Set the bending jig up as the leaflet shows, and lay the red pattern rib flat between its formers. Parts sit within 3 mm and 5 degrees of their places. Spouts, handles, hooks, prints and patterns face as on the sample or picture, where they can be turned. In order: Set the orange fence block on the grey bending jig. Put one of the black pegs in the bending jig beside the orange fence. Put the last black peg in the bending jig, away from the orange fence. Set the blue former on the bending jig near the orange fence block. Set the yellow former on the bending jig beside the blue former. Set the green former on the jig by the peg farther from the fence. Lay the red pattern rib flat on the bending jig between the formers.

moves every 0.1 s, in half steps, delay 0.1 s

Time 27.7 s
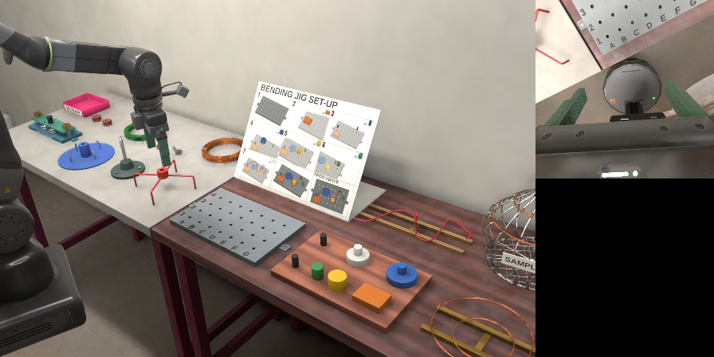C531 R421658555500600500547500412110e350558513

hold
B501498500
B505492500
B511483500
R503500498 B517474500
B522466500
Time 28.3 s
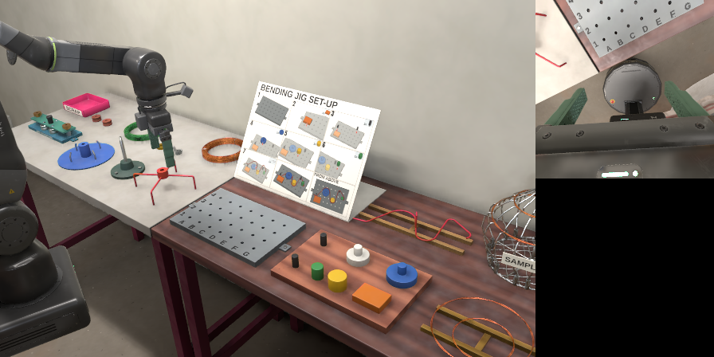C531 R427658552500600500547500412110e357558509

B526460500
B529454500
B532450500
B535446500
B536444500
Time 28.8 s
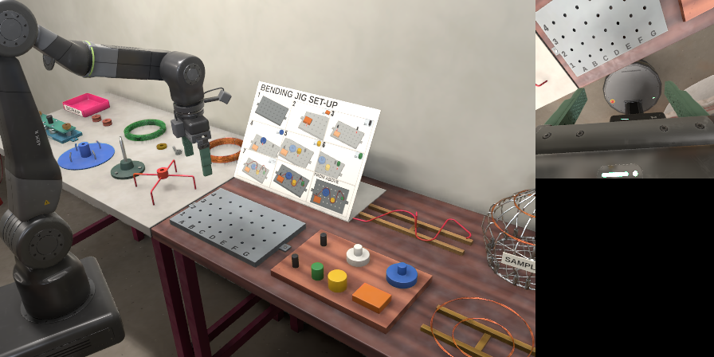C531 R450658539500600500547500412110e377558498

B537443500
B537443500
B536444500
B534447500
B531452500
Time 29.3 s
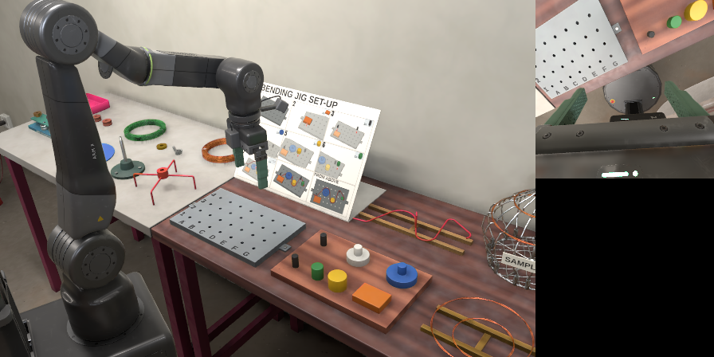C531 R486658519500600500547500412110e415558477

B527457500
B523463500
B519470500
B515478500
B509486500
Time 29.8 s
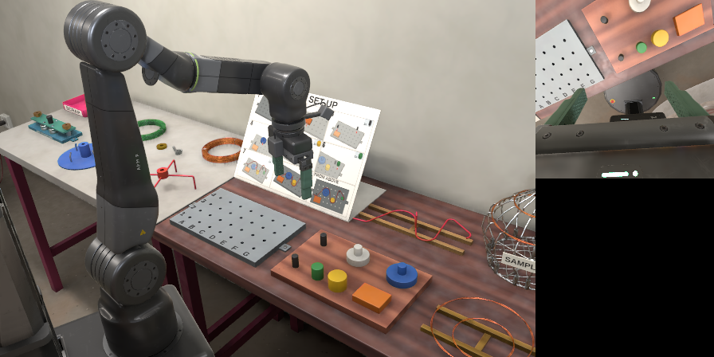C531 R505659508500600500547500412110e434558466

hold
hold
hold
hold
hold
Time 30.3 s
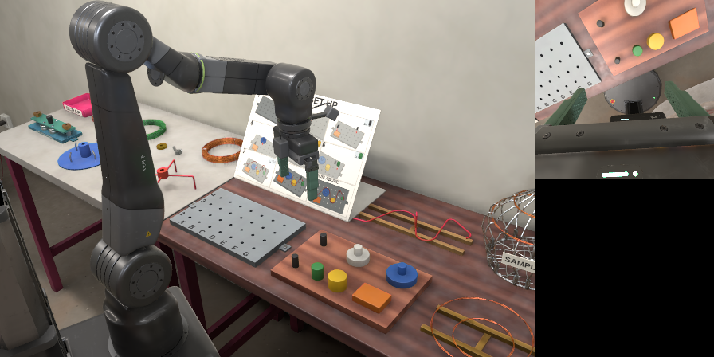C531 R506658507500600500547500412110e435558465

hold
hold
R514514489500496500474
R531532475500490500500
R546550461500486500500
R555558455500484500500
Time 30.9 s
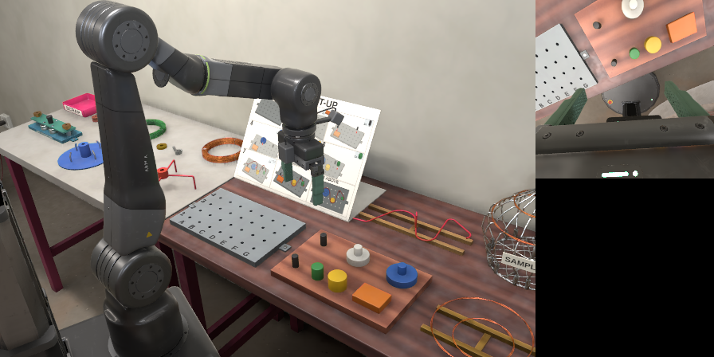C531 R511663504500600500551500414096e441559467

R560562452500484500500
R560562452499484498500
R560562452499482498500
R560562452501482497500
R561562451502484499500
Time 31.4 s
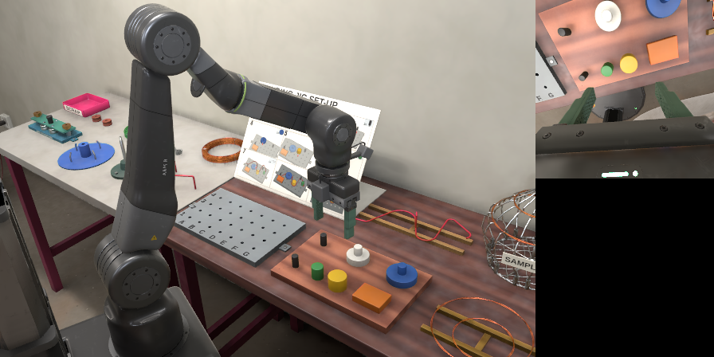C531 R525679492499600500563500422084e455563472

R557562452500484500500
R553566456499484498500
R544568465499486498500
R529566474499492498500
R516558485499496498500
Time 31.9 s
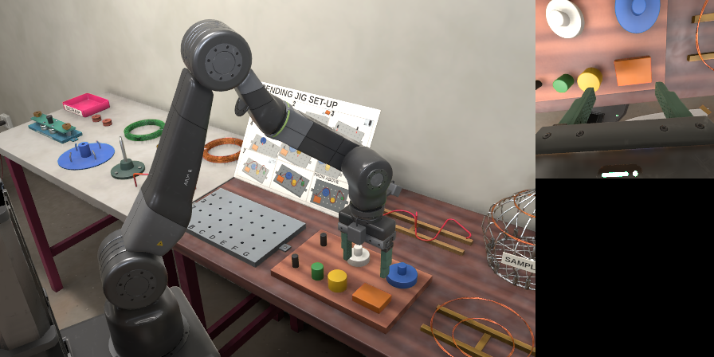C531 R540697480499600500574501432084e476572473

R506544494
R501530497
R499514498
R497504499
hold
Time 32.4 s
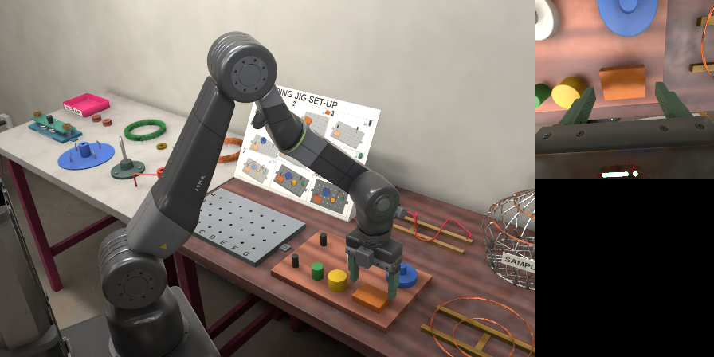C531 R543708478500600500575500434084e484578475

R498498501500498500500
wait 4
R497498499
hold
R497498499
hold
hold
R496518500
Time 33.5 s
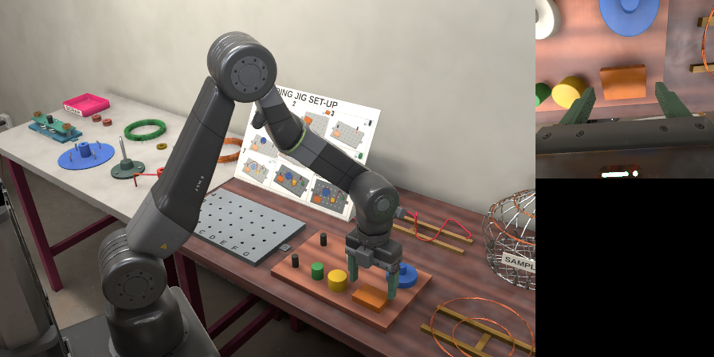C531 R543708478500600500575500434084e484577475

R494536502
R496538500
R497528499
R497514499
hold
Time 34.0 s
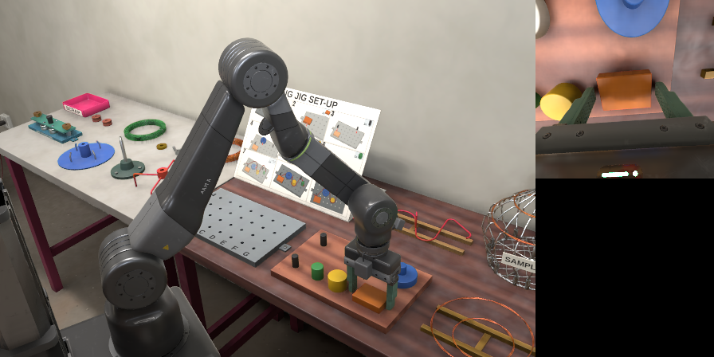C531 R542716478500600500575500434084e488581477

hold
R499498498502500499460
R499498498502500499460
R497498499500500500460
hold
R498500501500500500460
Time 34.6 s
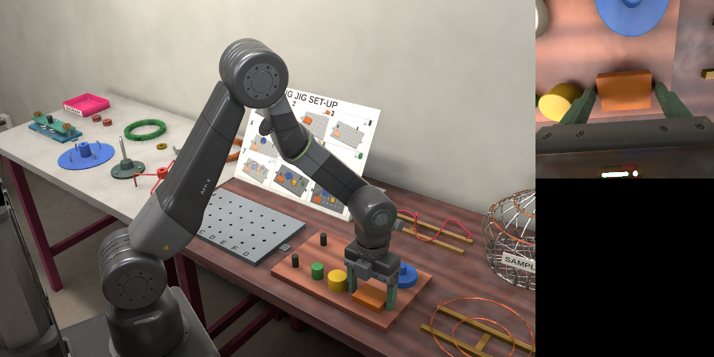C531 R542716478500600500575500434081e488581476

R498500501500500500490
R498500501500500500490
R498500501500500500490
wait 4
R497476499
R495452503
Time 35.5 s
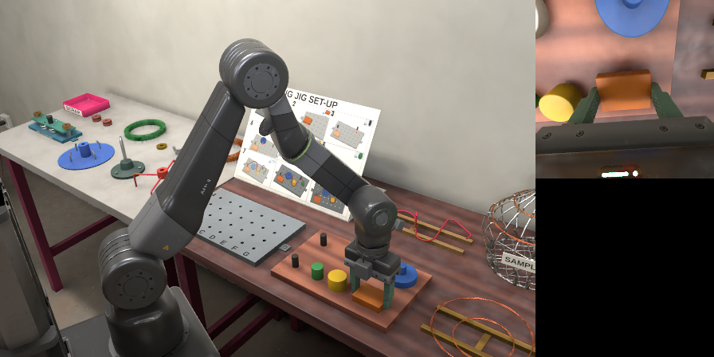C531 R542714478500600500575500434069e488580476

R484428513
R469420525
R444438543
R425466560
R414486570
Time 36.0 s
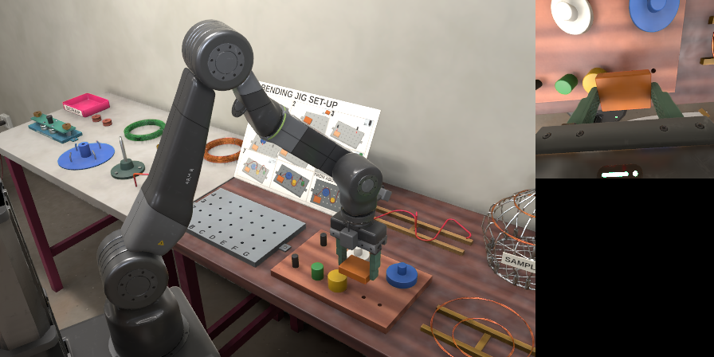C531 R533699485500600500575500434069e474572476

R412494571
R412498571
R411498569
R412498571
R412498571
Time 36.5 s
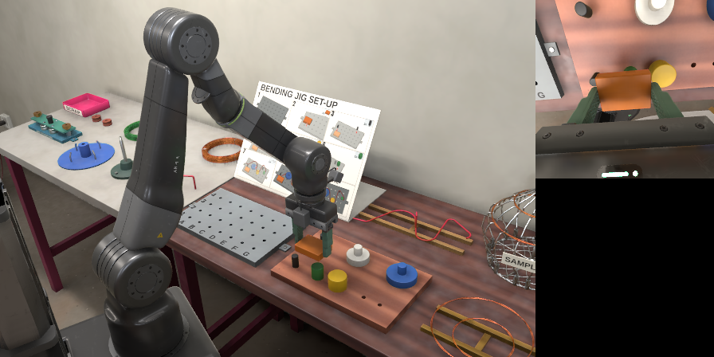C531 R508698507500600500575499434069e456566483

R412498571
R412498571
R414500570
R414500570
R412498571
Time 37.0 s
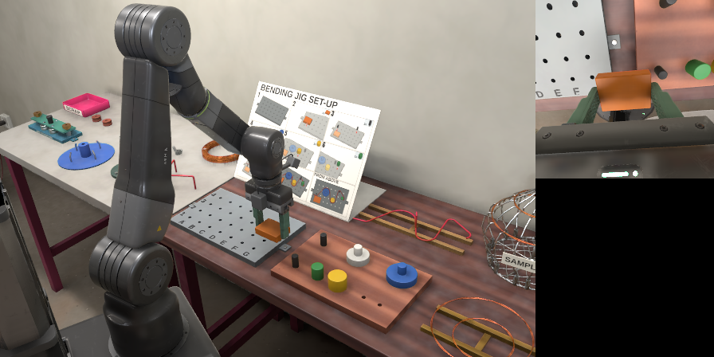C531 R487698524500600500575499434069e446565488

R412498571
R412498571
R414498570
R415498571
R413500572
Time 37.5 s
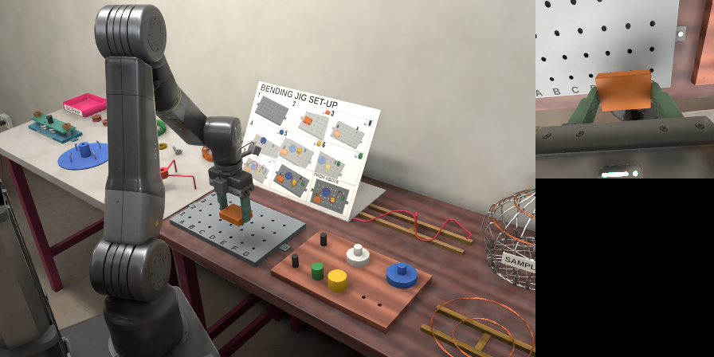C531 R463698543501600500575499434069e435565495

R413500572
R414500570
R414504570
R419512566
R440534551
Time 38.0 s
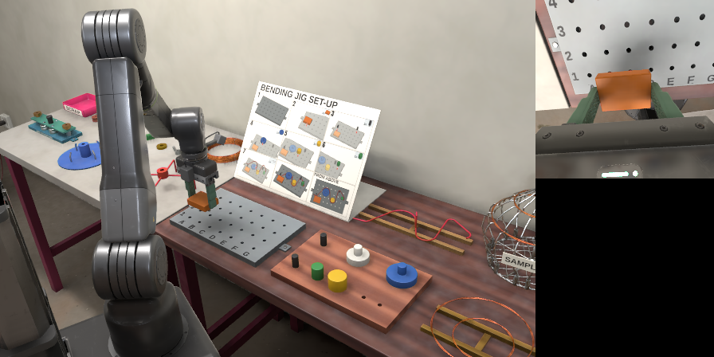C531 R440699563501600500575499434069e425569504

R462550534
R480548517
R492536505
R500518500
R502504499
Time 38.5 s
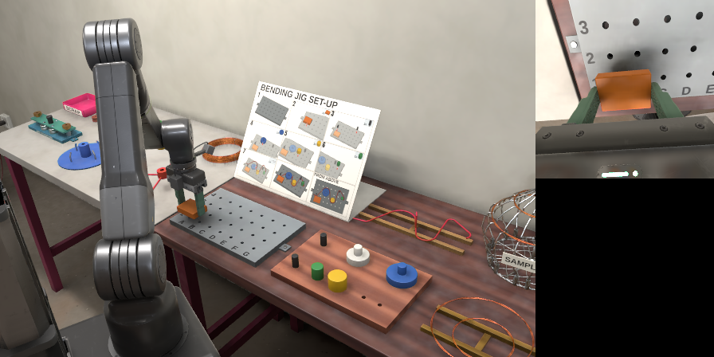C531 R432710570500600500575500434069e420576516

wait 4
R502498496
hold
hold
hold
R502500499
R502504499
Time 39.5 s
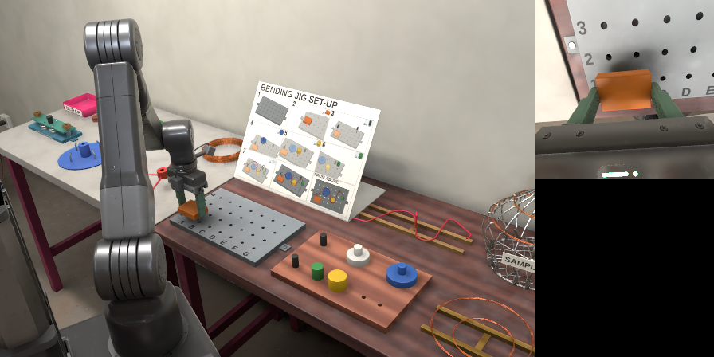C531 R433710569500600500575500434069e420577517

R501508497
R501510497
R501510497
R501510497
R501508497
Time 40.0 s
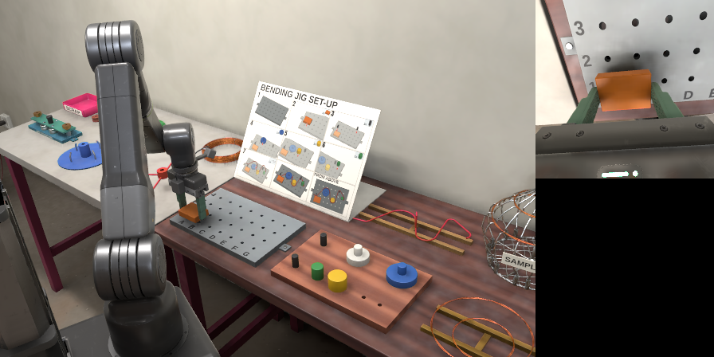C531 R433713569500600500575500434069e420578518

R499508498
R500508500
R502510499
R501508497500502500511
hold
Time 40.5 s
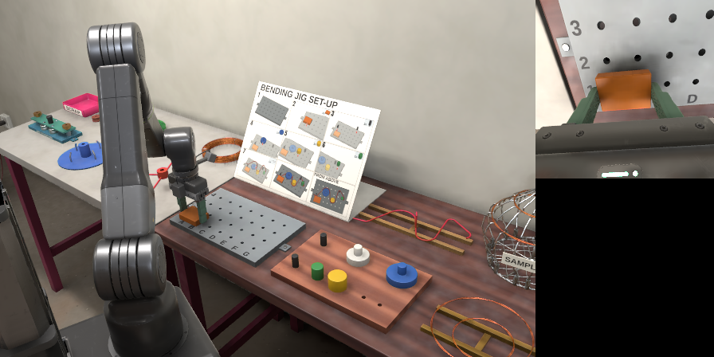C531 R433716569500600500575500434069e420579520

hold
hold
hold
hold
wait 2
R503472498
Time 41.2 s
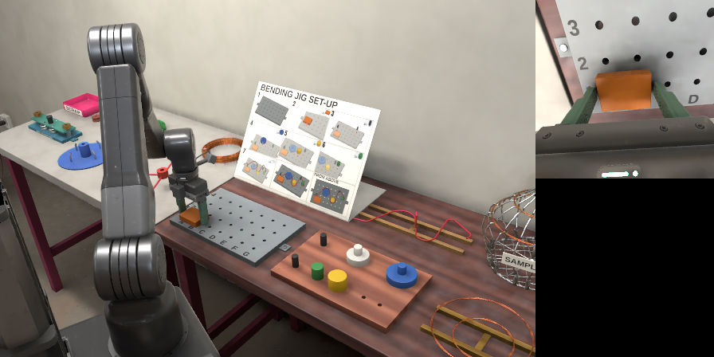C531 R433716569500600500575500434080e420580521

R507444493500500500460
R530434473500500500460
R555444453500500500460
R573466439500500500465
R581486434
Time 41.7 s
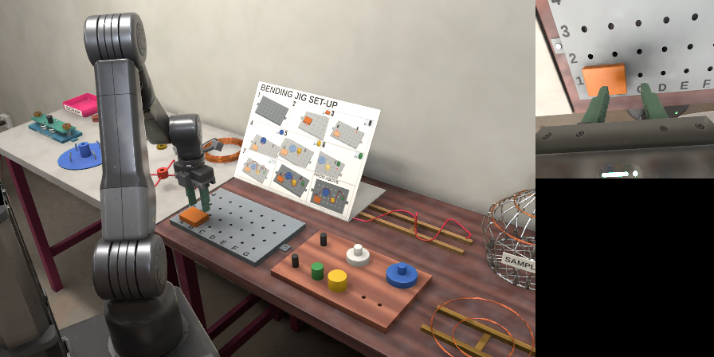C531 R441703562500600500575500434040e423572510

R584496431
R583498430
R582500428
R585500429
R585500429
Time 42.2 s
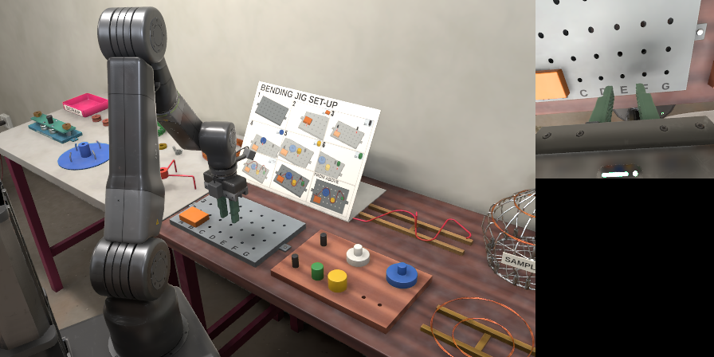C531 R466703542500600500575500434031e437567499

R583498430
R583500430
R584500431
R584500431
R583498433
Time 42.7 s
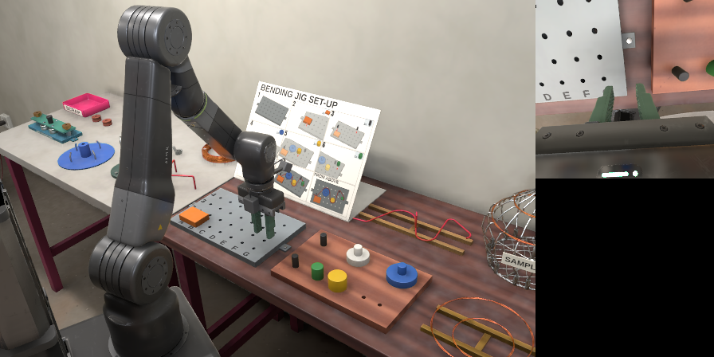C531 R486703524500600500575501434031e446566493

R573500439
R559504450
R537514469
R519522485
hold
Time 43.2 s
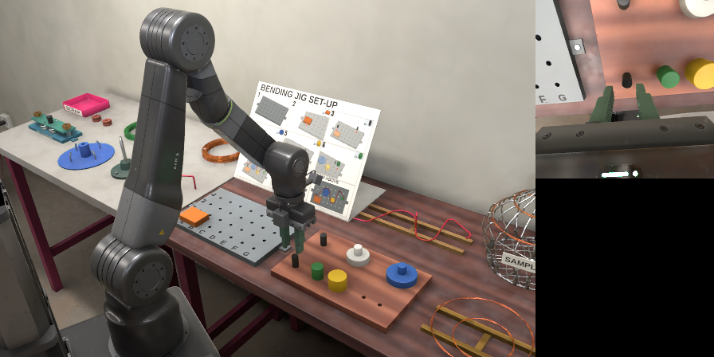C531 R501705512500600500575500434031e456568488

R499504498
hold
R499500498
R499502498
R499520498500498500500
